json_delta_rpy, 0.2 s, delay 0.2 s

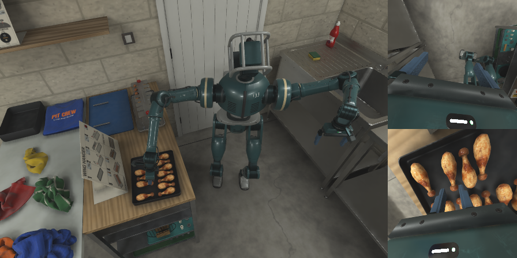R 504 -507 884, 5 -20 -98, -97 -23 0, 31. L 352 411 1098, 0 0 -100, 0 -100 0, 110. Base. Camera 1118 -125 1998, -67 -12 -73, -11 99 -6

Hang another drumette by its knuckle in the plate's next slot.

{"right": {"position": {"x": -0.6, "y": -0.3, "z": -4.0}}}
